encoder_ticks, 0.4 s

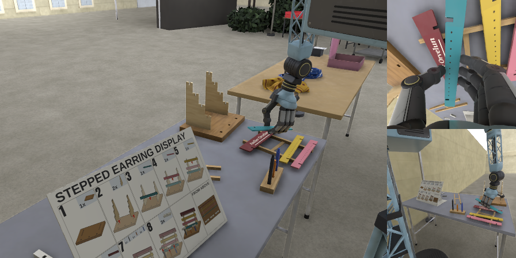R joints 16 80 -6 93 -106 -22 -96, 649 -144 88, 9 24 -97, -99 -11 -12, 27, tips 0 -25 175, 30 25 177, 0 25 178, -30 25 178. Torso joints 918. Base. Camera -296 690 662, 81 -39 -44, -43 -90 1
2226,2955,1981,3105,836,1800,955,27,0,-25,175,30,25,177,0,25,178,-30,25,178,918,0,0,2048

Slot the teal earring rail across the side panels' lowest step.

2283,2951,2023,3088,937,1708,1146,12,0,-4,167,30,14,174,0,14,174,-30,13,174,918,0,0,2048
